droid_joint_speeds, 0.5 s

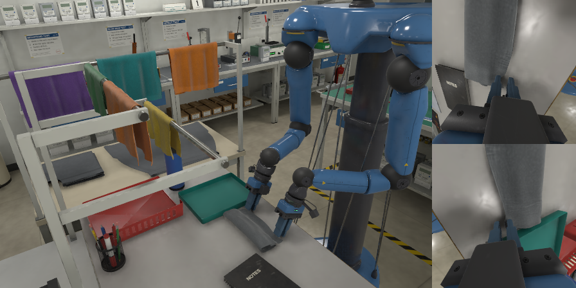R joints -21 -19 115 -10 -73 -65, 395 -135 20, 43 -2 -90, 90 -5 43, 15. L joints -35 -12 110 -13 -76 -57, 405 48 20, 42 -3 -91, -91 4 -42, 15. Torso joints 675. Base. Camera 1057 674 834, -48 -76 -45, -83 56 -5

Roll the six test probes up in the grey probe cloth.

[0.06, 0.11, 0.04, 0.13, -0.40, -0.10, 0.81, 0.06, 0.09, 0.04, 0.16, -0.35, -0.12, 0.80, 0.000, 0.000, 0.000, 0.000]
